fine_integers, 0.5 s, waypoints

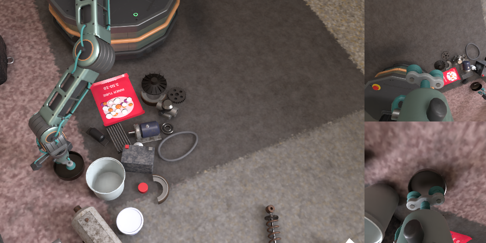R 162 -751 71, 1 1 -100, -99 11 -1, 40. L 452 -79 424, 0 0 -100, 0 -100 0, 40. Camera 656 -1117 1329, -12 48 -87, 93 36 7
16216,-75059,7122,-20861,23338,-38,4000,45197,-7898,42401,-31406,0,9,4000

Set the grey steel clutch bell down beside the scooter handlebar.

19320,-76491,18288,-20961,23264,-53,4000,45187,-7884,42402,-31414,1,3,4000
